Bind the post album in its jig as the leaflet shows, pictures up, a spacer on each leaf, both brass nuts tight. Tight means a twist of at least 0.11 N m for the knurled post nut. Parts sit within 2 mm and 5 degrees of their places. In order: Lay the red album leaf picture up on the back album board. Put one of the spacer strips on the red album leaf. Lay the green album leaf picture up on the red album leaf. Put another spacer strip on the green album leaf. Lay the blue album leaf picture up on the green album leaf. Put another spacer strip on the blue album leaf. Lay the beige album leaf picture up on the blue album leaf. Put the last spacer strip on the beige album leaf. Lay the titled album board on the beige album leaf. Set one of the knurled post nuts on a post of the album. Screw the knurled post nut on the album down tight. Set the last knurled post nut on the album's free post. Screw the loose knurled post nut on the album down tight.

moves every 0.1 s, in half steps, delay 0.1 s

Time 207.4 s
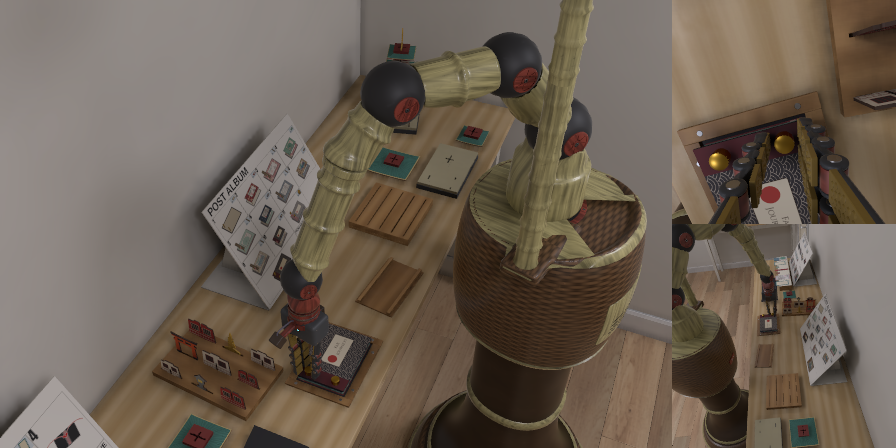C542 R481846516501600500420500561030e525684536

hold
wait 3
R502470499
R504440500500500500504
R514410504
R532398512500500500514
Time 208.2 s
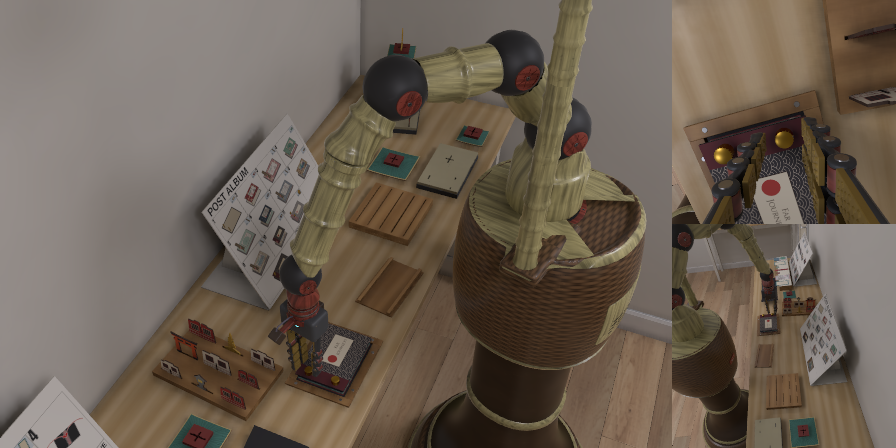C542 R481839516501600500420500561034e529675538

R553398520
R574408529500500500515
R582424531
R576434528500500500508
R561452523
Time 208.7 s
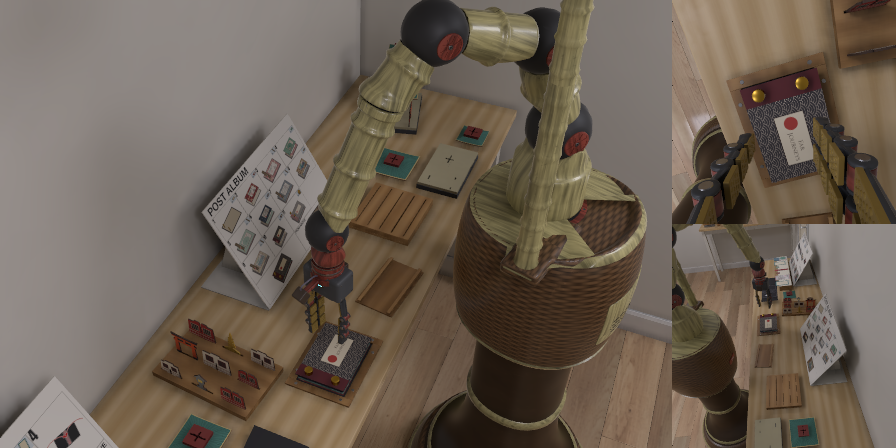C542 R497816522499600499420500561056e546654544

R544464516
R524480509
hold
hold
R503498501
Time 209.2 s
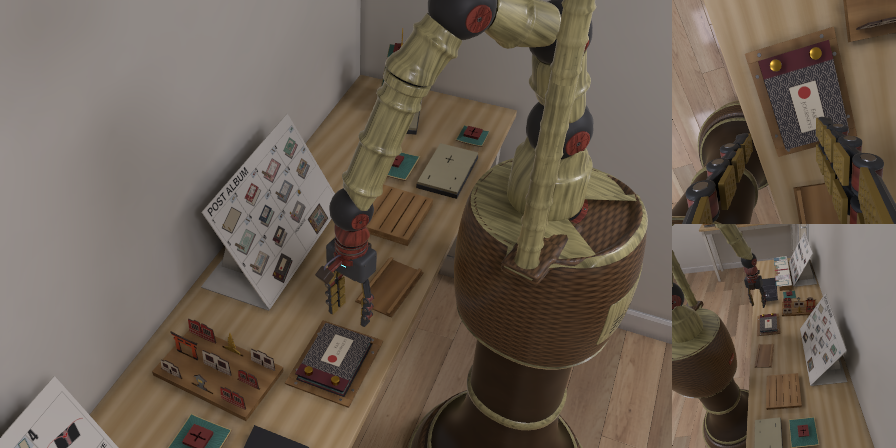C542 R504810525499600500420500561060e551649547

hold
R505496502
R505496502
hold
hold
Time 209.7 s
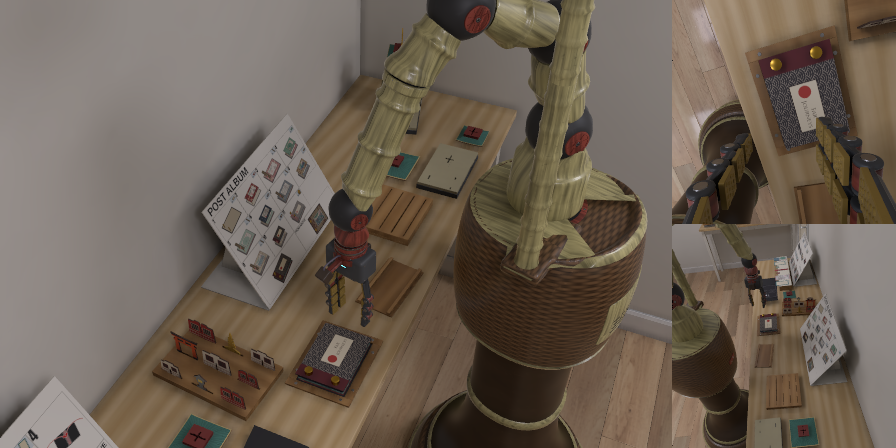C542 R504810525500600500420500561060e551649547

hold
hold
hold
hold
hold
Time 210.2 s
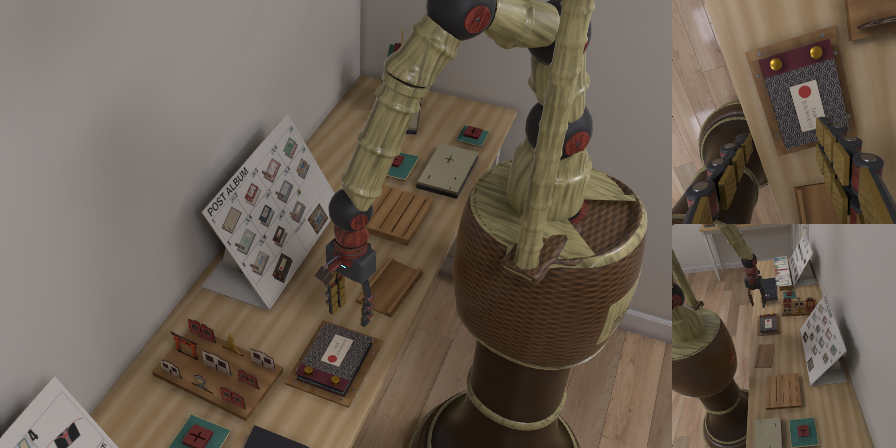C542 R504810525500600500420500561060e551649547

hold
hold
hold
hold
hold
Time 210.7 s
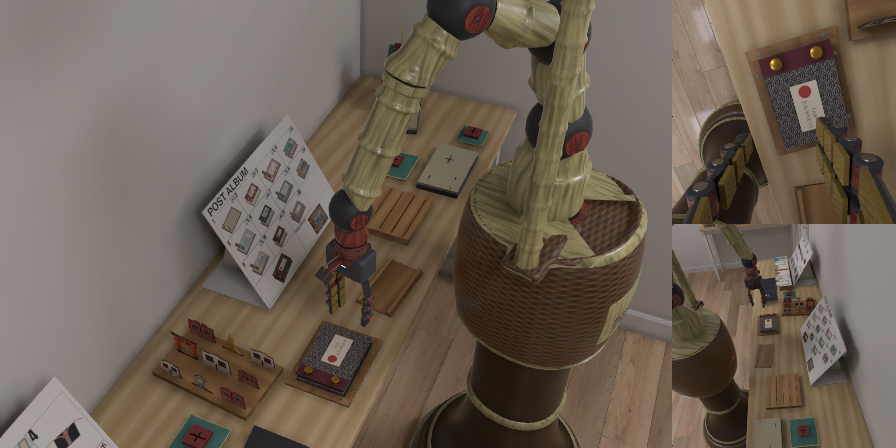C542 R504810525500600500420500561060e551649547

done
